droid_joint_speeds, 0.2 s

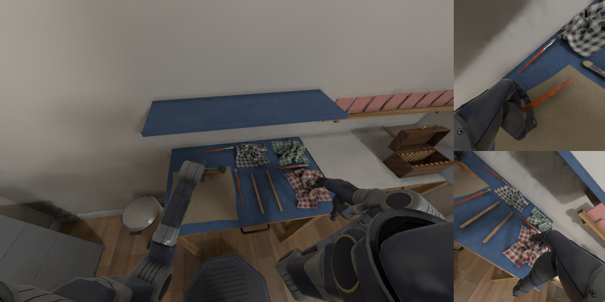R joints 30 6 38 129 34 -115 -48, 277 -385 921, 0 0 -100, 100 0 0, 96, tips 15 -12 123, 21 106 124, 4 106 125, -13 107 122, -28 104 102. L joints -21 17 -6 92 -14 -75 25, 507 43 821, 0 0 -100, -100 2 0, 2, tips 18 -34 106, 19 -57 108, 6 -45 64, -10 -43 57, -22 -41 52. Torso joints 584. Base. Head -9 49. Camera 110 -13 1442, 65 -10 -75, -15 -99 0

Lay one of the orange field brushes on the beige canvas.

[0.00, 0.00, 0.00, 0.00, 0.00, 0.00, 0.00, 0.00, 0.000, 0.000, 0.000, 0.000, 0.000, 0.000, 0.000, 0.000, 0.000, 0.000, 0.000, 0.000, 0.000, 0.000, 0.000, 0.00, -0.29, -0.01, 0.36, -0.03, -0.07, -0.01, 1.00, 0.000, 0.000, 0.000, 0.000, 0.000, 0.000, 0.000, 0.000, 0.000, 0.000, 0.000, 0.000, 0.000, 0.000, 0.000, 0.000, 0.000, 0.000, 0.00, 0.00, 0.00]
